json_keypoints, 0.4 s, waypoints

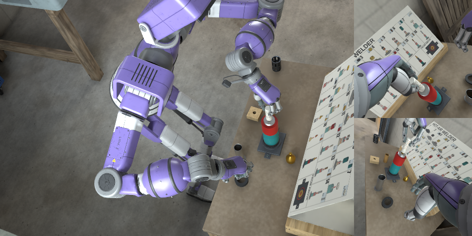R 382 -293 183, 1 0 -100, 71 71 0, 58, tips 15 10 124, 24 84 126, 6 83 125, -10 40 66. L 433 -53 244, 3 -2 -100, -94 34 -4, 13, tips 16 -31 124, 23 -59 126, 5 -59 125, -10 -43 56. Base. Camera 709 -817 1527, -38 42 -82, 91 35 -23
{"right": {"points": [380.9, -292.6, 303.0, 354.0, -320.5, 182.8, 409.6, -265.0, 183.1], "thumb": [14.9, 9.9, 124.3], "index": [23.6, 83.7, 125.7], "middle": [6.4, 83.1, 124.9], "ring": [-10.0, 40.4, 66.0]}, "left": {"points": [429.0, -50.9, 364.0, 417.3, -47.4, 243.5, 448.2, -58.6, 244.7], "thumb": [15.7, -31.1, 124.0], "index": [23.3, -59.1, 125.5], "middle": [5.4, -59.0, 124.5], "ring": [-10.5, -43.1, 55.8]}, "base": [0.0, 0.0, 0.000]}

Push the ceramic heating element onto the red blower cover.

{"right": {"points": [381.0, -292.8, 302.8, 354.1, -320.6, 182.7, 409.6, -265.2, 183.0], "thumb": [15.0, 10.0, 124.3], "index": [23.6, 83.9, 125.7], "middle": [6.3, 83.2, 124.9], "ring": [-10.0, 40.3, 65.3]}, "left": {"points": [429.0, -51.0, 360.0, 423.2, -49.6, 239.7, 442.3, -56.5, 240.4], "thumb": [19.6, -58.4, 113.2], "index": [20.2, -40.7, 118.5], "middle": [5.1, -48.2, 119.7], "ring": [-10.5, -42.3, 56.2]}, "base": [-0.1, 0.2, 0.000]}
